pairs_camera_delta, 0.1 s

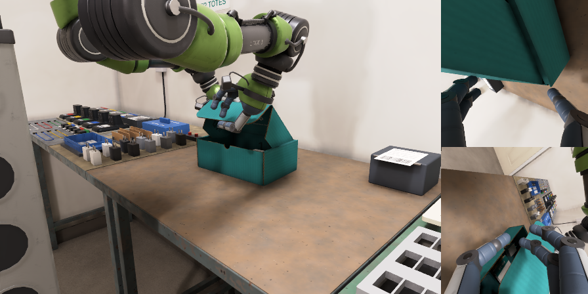R 3 -69 748, -59 39 71, -16 -91 38, 22, tips 0 -15 144, 12 32 146, -12 14 146. L 59 -81 980, 60 73 -33, 1 41 91, 113, tips 0 65 145, 12 -68 146, -12 -64 147. Base. Camera 299, -3 -97 -26

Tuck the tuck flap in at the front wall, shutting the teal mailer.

R: position x=-54 y=+11 z=+35 rotation rx=-7.0 ry=-2.0 rz=+6.2 grip=-9 thumb thumb_x=+0 thumb_y=+2 thumb_z=+2 index index_x=+0 index_y=-11 index_z=+1 middle middle_x=+0 middle_y=-4 middle_z=+0 | L: position x=+12 y=+5 z=-19 rotation rx=-5.8 ry=+9.8 rz=-1.3 grip=-3 thumb thumb_x=+0 thumb_y=+0 thumb_z=+0 index index_x=+0 index_y=+7 index_z=+2 middle middle_x=+0 middle_y=+0 middle_z=+0 | base forward=+0 left=+0 turn_left=+0.0
